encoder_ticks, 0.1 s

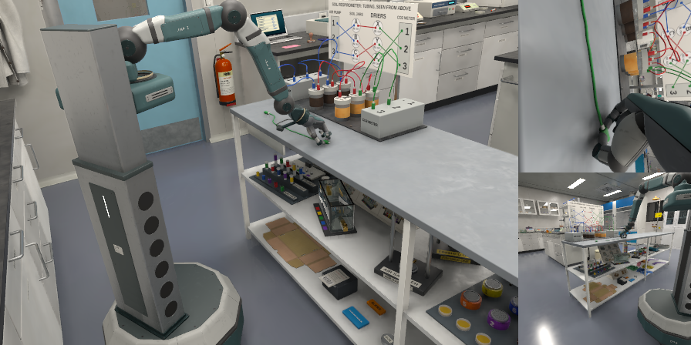R joints 41 75 85 -29 -50, 541 -438 801, -3 -58 -81, 100 -5 0, 3, tips 17 33 106, 18 58 107, 6 44 67. Torso joints 763. Base. Camera -797 -1131 1437, 71 55 -44, 58 -81 -8
2513,2900,3015,1713,1478,3,17,33,106,18,58,107,6,44,67,763,0,0,2048

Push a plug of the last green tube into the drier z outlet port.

2510,2916,3028,1630,1393,0,17,35,106,19,55,106,6,44,67,763,0,0,2048
